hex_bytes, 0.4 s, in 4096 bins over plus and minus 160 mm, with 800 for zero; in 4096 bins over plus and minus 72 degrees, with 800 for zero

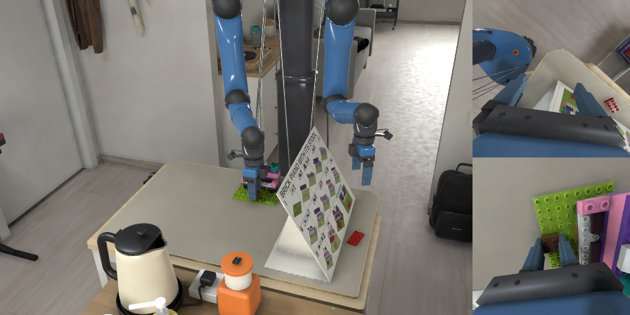R 15 902 1343, -1 100 0, 35 0 94, 30. L 383 842 1345, 0 100 0, 8 0 -100, 94. Base. Camera 938, -3 49 87, 100 6 0

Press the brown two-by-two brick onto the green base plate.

8038017C6800800800FF6800800800800800800000806803801
